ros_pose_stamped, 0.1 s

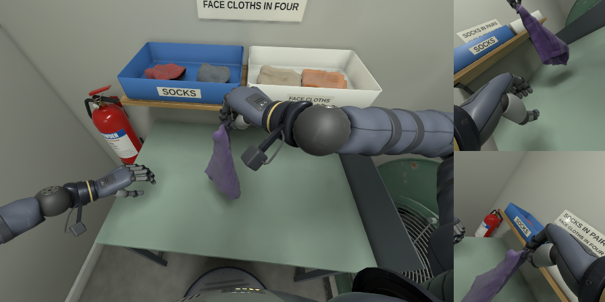R 449 -40 1191, 44 29 -85, 71 47 53, 0, tips 16 38 125, 21 52 126, 5 50 126, -13 47 122, -27 48 109. L 435 230 941, 26 -43 -87, -45 74 -50, 41, tips 15 -19 125, 21 -75 125, 4 -75 125, -12 -75 122, -27 -77 109. Base. Head -6 52. Camera 125 -7 1489, 62 -6 -78, -10 -100 0
right_pose: {position: {x: 0.4495, y: -0.0399, z: 1.1913}, orientation: {x: 0.456, y: 0.847, z: 0.241, w: 0.130}}
right_gripper: {position: 0.0000}
right_thumb: {thumb_x: 0.0156, thumb_y: 0.0385, thumb_z: 0.1246}
right_index: {index_x: 0.0212, index_y: 0.0522, index_z: 0.1261}
right_middle: {middle_x: 0.0048, middle_y: 0.0498, middle_z: 0.1260}
right_ring: {ring_x: -0.0126, ring_y: 0.0470, ring_z: 0.1217}
right_little: {little_x: -0.0272, little_y: 0.0485, little_z: 0.1095}
left_pose: {position: {x: 0.4350, y: 0.2297, z: 0.9410}, orientation: {x: -0.258, y: 0.931, z: -0.249, w: 0.068}}
left_gripper: {position: 0.0407}
left_thumb: {thumb_x: 0.0149, thumb_y: -0.0190, thumb_z: 0.1247}
left_index: {index_x: 0.0211, index_y: -0.0747, index_z: 0.1251}
left_middle: {middle_x: 0.0040, middle_y: -0.0746, middle_z: 0.1252}
left_ring: {ring_x: -0.0124, ring_y: -0.0750, ring_z: 0.1216}
left_little: {little_x: -0.0274, little_y: -0.0770, little_z: 0.1089}
base: {forward: 0.0000, left: 0.0000, turn_left: 0.000}
head: {pan: -0.098, tilt: 0.900}

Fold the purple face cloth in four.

right_pose: {position: {x: 0.4494, y: -0.0399, z: 1.1914}, orientation: {x: 0.456, y: 0.847, z: 0.241, w: 0.130}}
right_thumb: {thumb_x: 0.0206, thumb_y: 0.0769, thumb_z: 0.1036}
right_index: {index_x: 0.0188, index_y: 0.0293, index_z: 0.1149}
right_middle: {middle_x: 0.0050, middle_y: 0.0377, middle_z: 0.1190}
right_ring: {ring_x: -0.0126, ring_y: 0.0474, ring_z: 0.1217}
left_pose: {position: {x: 0.4348, y: 0.2295, z: 0.9411}, orientation: {x: -0.258, y: 0.931, z: -0.249, w: 0.068}}
left_gripper: {position: 0.0408}
left_thumb: {thumb_x: 0.0150, thumb_y: -0.0190, thumb_z: 0.1247}
left_index: {index_x: 0.0212, index_y: -0.0751, index_z: 0.1250}
left_middle: {middle_x: 0.0044, middle_y: -0.0752, middle_z: 0.1252}
left_little: {little_x: -0.0274, little_y: -0.0774, little_z: 0.1088}
base: {forward: -0.0001, left: 0.0000, turn_left: 0.000}
head: {pan: -0.101, tilt: 0.899}
